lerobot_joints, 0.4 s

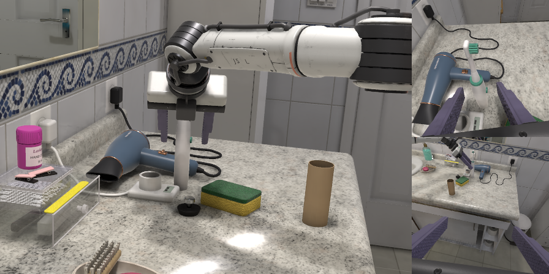R joints 70 36 -27 139 -88 87 28, 331 -19 310, 30 76 -58, 92 -38 -3, 128. L joints -26 92 19 58 134 -58 119, 494 672 111, 68 -20 -71, -29 -96 0, 64. Torso joints 354. Camera -510 972 389, 91 -31 -26, -31 -95 6
{"right_j1.pos": 69.9, "right_j2.pos": 36.3, "right_j3.pos": -26.9, "right_j4.pos": 138.7, "right_j5.pos": -88.0, "right_j6.pos": 86.9, "right_j7.pos": 28.0, "right_grip.pos": 100, "left_j1.pos": -26.4, "left_j2.pos": 91.9, "left_j3.pos": 19.1, "left_j4.pos": 58.1, "left_j5.pos": 133.7, "left_j6.pos": -57.6, "left_j7.pos": 118.7, "left_grip.pos": 50, "t1.pos": 354.2}

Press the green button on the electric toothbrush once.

{"right_j1.pos": 70.1, "right_j2.pos": 36.2, "right_j3.pos": -26.9, "right_j4.pos": 138.5, "right_j5.pos": -87.9, "right_j6.pos": 87.0, "right_j7.pos": 28.1, "right_grip.pos": 100, "left_j1.pos": -21.0, "left_j2.pos": 79.9, "left_j3.pos": 47.1, "left_j4.pos": 61.2, "left_j5.pos": 104.2, "left_j6.pos": -79.7, "left_j7.pos": 127.7, "left_grip.pos": 50, "t1.pos": 353.2}
